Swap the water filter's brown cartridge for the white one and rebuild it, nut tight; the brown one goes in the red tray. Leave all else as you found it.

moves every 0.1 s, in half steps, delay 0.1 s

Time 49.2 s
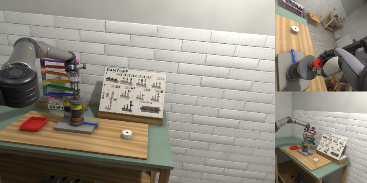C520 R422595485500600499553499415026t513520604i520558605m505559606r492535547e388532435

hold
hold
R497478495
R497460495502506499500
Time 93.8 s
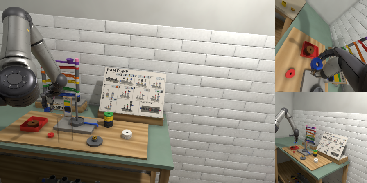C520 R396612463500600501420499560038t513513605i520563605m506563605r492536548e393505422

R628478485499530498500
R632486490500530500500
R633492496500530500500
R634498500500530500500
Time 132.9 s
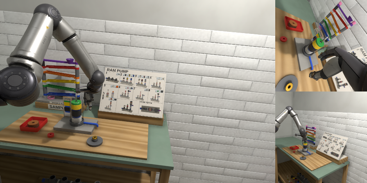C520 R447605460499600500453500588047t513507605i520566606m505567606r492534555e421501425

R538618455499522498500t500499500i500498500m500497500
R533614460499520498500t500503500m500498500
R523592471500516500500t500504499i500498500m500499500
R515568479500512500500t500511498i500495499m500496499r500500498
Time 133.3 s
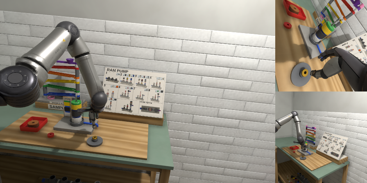C520 R454626452500600500465500594042t513510605i520565606m505565605r492534555e435515432

R507538488t500502500i500499500m500499500r500500501
Ri500502500m500501500r500500501
R499504498
Rm500501500
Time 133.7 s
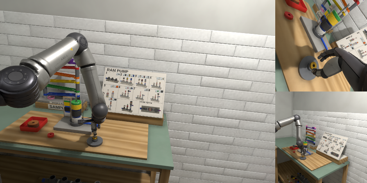C520 R457635449500600500470500595035t513515604i520563605m505563605r492534555e441523435

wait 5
R498498501
hold
hold
R499518498
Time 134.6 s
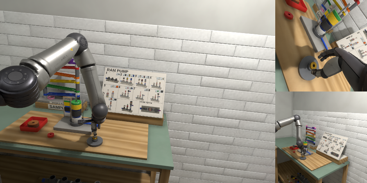C520 R457635450500600500470500595038t513514605i520565605m505565605r492534556e441523435

R501538498502502499500
R501548498
R502540499
R500522500
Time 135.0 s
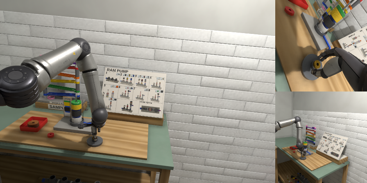C520 R457642450500600500470500595038t513514605i520565605m505565605r492534556e443528435

hold
R498500499
Rt500505500i500496500m500496500
R498500499t500512500i500488500m500488500
hold
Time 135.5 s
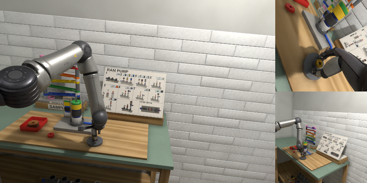C520 R457644450500600500470500595036t513515605i520564605m505564605r492534556e444530436

R498500499t500504499i500498500m500498500
Rt500508497i499500499m500500498r500500498
Rt501511497i499499499m500499498
Rt501509498m500497499r500500497
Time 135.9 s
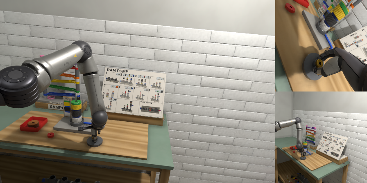C520 R457644450500600500470500595025t513521605i520558605m505558605r492534555e444530436

Rt501509498i500494499m500494499
Rr500500498
Rr500500498
Ri499495499r500500498
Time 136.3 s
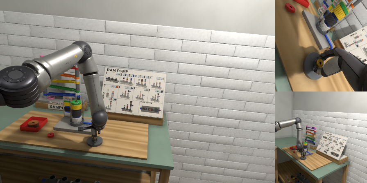C520 R457644450500600500470499596023t513522604i520558605m505558605r492534552e445531436

hold
R500496500r500500498
R498476501500496500500
R495452505500492500500
R488422516500488500500r500501498
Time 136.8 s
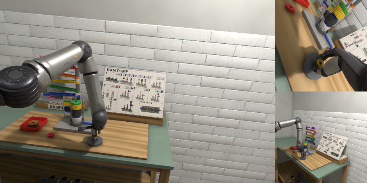C520 R457643450500600500470500595023t513522604i520558605m505558605r492534549e444530436

R480402528499484498500
R474392542499480498500
R468392552500480500500
R465396557500480500500r500501499
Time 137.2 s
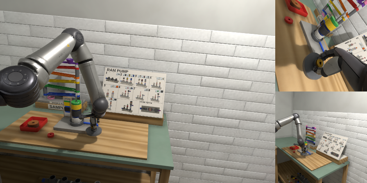C520 R454628454500600500461500592023t513522604i520558605m505558605r492535548e435517433

R464398561500480500500
R461400564500478500500
R459400565500478500500
R459402565500478500500
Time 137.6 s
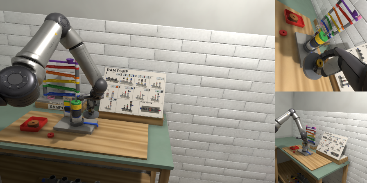C520 R448610465500600500450500586023t513522604i520558605m505558605r492536547e424506428

R461402564500478500500
R462404562500480500500
R465410557500482500500
R472428543500486500500
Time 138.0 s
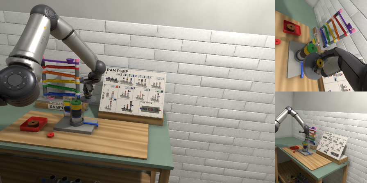C520 R441593477500600500439500579023t513522604i520558605m505558605r492536547e415501424

R479448530500490500500
R490468515500494500500
R494484508
R498492501
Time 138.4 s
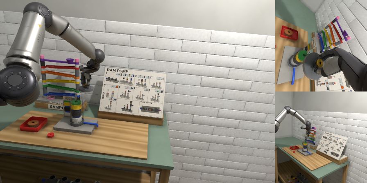C520 R437582483501600499433501574023t513522604i520558605m505558605r492536547e411500423

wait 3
R498498499
hold
hold
R482504501
R463510501501498502500
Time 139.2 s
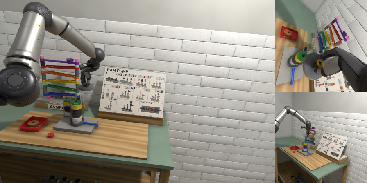C520 R437582484500600500433501574023t513522604i520558605m505558605r492536547e411500423

R447518504
R441520505502500501500
R443522505502500501500
R451524503
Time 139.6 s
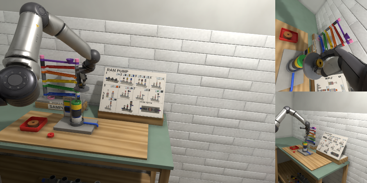C520 R430585484500600500432500574023t513522604i520558605m505558605r492536547e407500423

R465526501
R481528499e502508508
R489518499
R496508499
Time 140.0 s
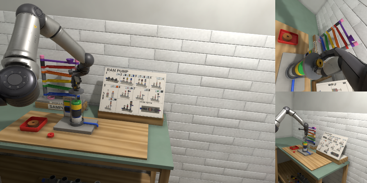C520 R423589485499600501432499574023t513522604i520558605m505558605r492536547e405502423

R498500499
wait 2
R499498498
R499500498
R499502498
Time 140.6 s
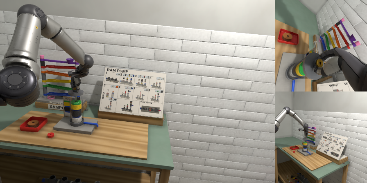C520 R423591485499600501432499574023t513522604i520558605m505558605r492536547e405502424

R499504496
R499504496
R499504496
R498506499
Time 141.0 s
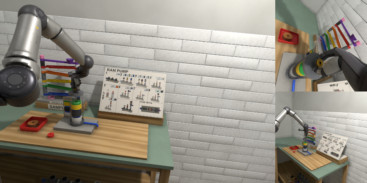C520 R423592485499600501432499574023t513522604i520558605m505558605r492536547e406502424

R498508499
R498508499
R499510498
R499510498
